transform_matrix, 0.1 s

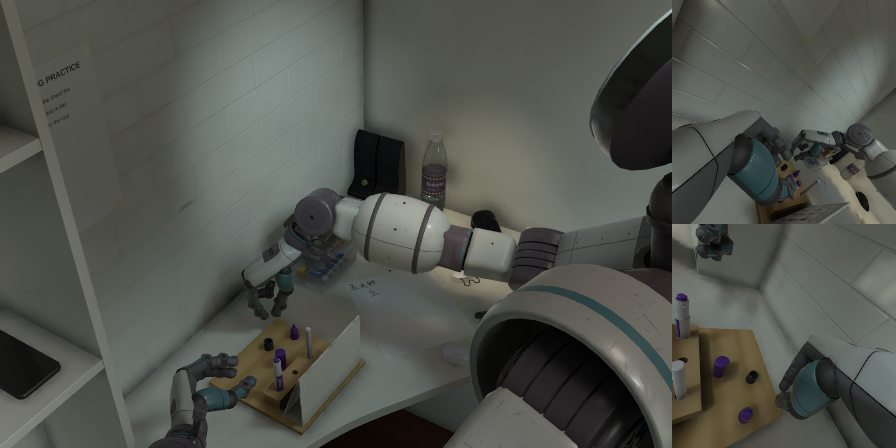R 809 37 60, -1 0 -100, 51 86 -1, 0, tips 21 49 153, 24 74 155, 9 54 86. L 618 243 163, 10 -95 -31, -99 -10 -1, 28, tips 21 -34 153, 34 -82 155, 9 -82 155. Base. Camera -236 706 1177, 63 -51 -59, -65 -76 -3
right matrix: -0.861 0.509 -0.005 0.809 0.509 0.861 -0.003 0.037 0.003 -0.006 -1.000 0.060; gripper: 0.000; thumb: 0.021 0.049 0.153; index: 0.024 0.074 0.155; middle: 0.009 0.054 0.086
left matrix: 0.020 -0.995 0.098 0.618 -0.310 -0.099 -0.945 0.243 0.950 -0.011 -0.311 0.163; gripper: 0.028; thumb: 0.021 -0.034 0.153; index: 0.034 -0.082 0.155; middle: 0.009 -0.082 0.155
base: 0.000 0.000 0.000

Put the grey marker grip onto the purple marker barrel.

right matrix: -0.865 0.502 -0.005 0.800 0.502 0.865 -0.003 0.046 0.003 -0.006 -1.000 0.067; gripper: 0.017; thumb: 0.021 0.032 0.153; index: 0.022 0.084 0.155; middle: 0.009 0.055 0.091
left matrix: 0.025 -0.993 0.114 0.617 -0.310 -0.116 -0.944 0.245 0.950 -0.011 -0.311 0.159; thumb: 0.021 -0.033 0.153; middle: 0.008 -0.082 0.155
